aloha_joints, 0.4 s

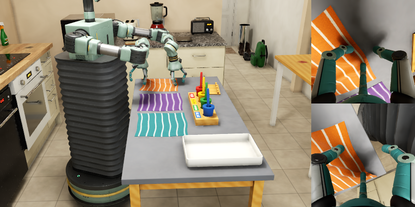R joints 80 -8 -95 106 -130 108 117, 288 119 38, -10 -4 -99, -78 62 6, 101, tips 0 -58 147, 50 29 147, -51 30 146. L joints 74 40 -85 104 -147 106 53, 520 209 19, 16 7 -98, 91 37 17, 53, tips 0 35 146, 30 -17 146, -30 -17 146. Torso joints 386. Base. Camera 1113 -1667 739, -34 85 -41, 93 36 -3
[1.297, 0.695, -1.488, 1.815, -2.559, 1.845, 0.929, 0.38, 0.000, 0.035, 0.146, 0.030, -0.017, 0.146, -0.030, -0.017, 0.146, 1.388, -0.131, -1.656, 1.847, -2.263, 1.892, 2.046, 0.71, 0.000, -0.058, 0.147, 0.050, 0.029, 0.147, -0.051, 0.030, 0.146, 0.386, 0.000, 0.000, 0.000]

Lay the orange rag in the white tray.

[1.296, 0.694, -1.488, 1.816, -2.561, 1.845, 0.931, 0.40, 0.000, 0.035, 0.146, 0.032, -0.018, 0.147, -0.032, -0.018, 0.147, 1.410, -0.144, -1.669, 1.831, -2.249, 1.871, 1.954, 0.63, 0.000, -0.054, 0.147, 0.045, 0.026, 0.147, -0.044, 0.025, 0.146, 0.386, 0.000, 0.000, 0.000]
